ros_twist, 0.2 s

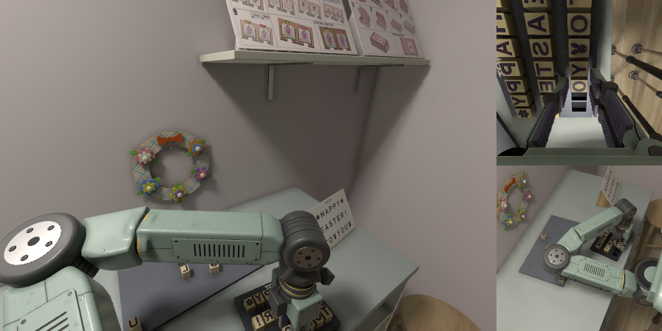R 406 -252 42, 0 0 -100, -99 13 0, 31. Base. Camera 235 -48 531, 78 -48 -41, -52 -85 0

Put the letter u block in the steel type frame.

twist: {linear: {x: 0.000, y: 0.001, z: 0.050}, angular: {x: 0.00, y: 0.00, z: 0.00}}
gripper: {position: 0.039}
cmd_vel: {linear: {x: 0.000, y: 0.000}, angular: {z: 0.00}}
